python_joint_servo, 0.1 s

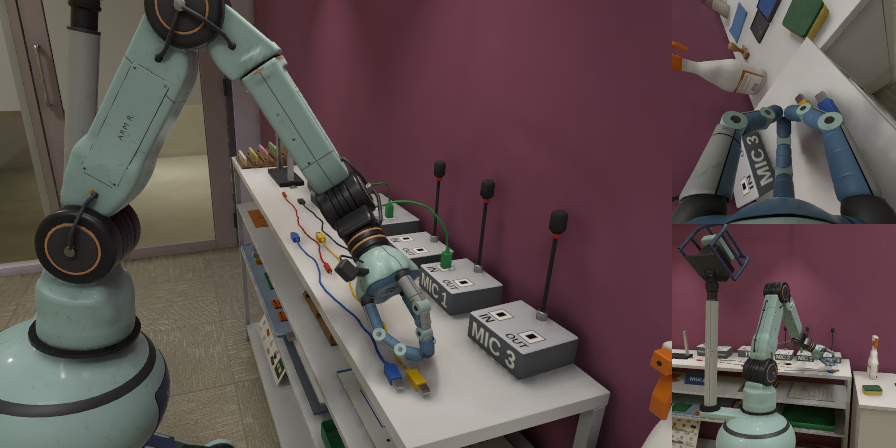R joints 16 13 124 -89 44 -40, 386 -310 50, 15 -80 -58, -11 57 -82, 3, tips 0 -10 146, 8 4 145, -8 4 146. Torso joints 156. Base. Camera 113 -781 424, 29 89 -35, 95 -31 0
arm.servo_j([0.287, 0.226, 2.172, -1.556, 0.767, -0.701])
arm.gripper.move(0.003)
arm.move_thumb(0.000, -0.010, 0.146)
arm.move_index(0.008, 0.004, 0.145)
arm.move_middle(-0.008, 0.004, 0.146)
torso.move(0.156)
base.move(0.000, 0.000, 0.000)

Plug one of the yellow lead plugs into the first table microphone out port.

arm.servo_j([0.287, 0.227, 2.172, -1.557, 0.768, -0.699])
arm.gripper.move(0.007)
arm.move_thumb(0.000, -0.011, 0.147)
arm.move_index(0.010, 0.005, 0.146)
arm.move_middle(-0.010, 0.006, 0.146)
